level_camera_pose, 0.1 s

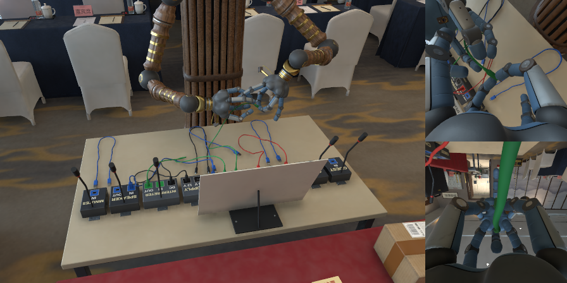R 170 755 1306, 97 12 20, -7 -68 73, 47, tips 0 -33 179, 34 0 179, 0 33 179, -34 0 179. L 217 785 1315, -56 82 -11, -19 0 98, 4, tips 0 12 161, 116 0 177, 1 -12 161, -116 0 177. Base. Camera 965, 0 60 80, 100 0 0
R542689576597512520493432573047t500500500i500500500m500500500r500500500 L554696579444582489481500598004t500500500i500500500m500500500r500500500 B500500500

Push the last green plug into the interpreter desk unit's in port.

R546690577597512520494432573041t500504500i496500500m500496500r504500500 L554696579444582489481500598000t500486488m500523480
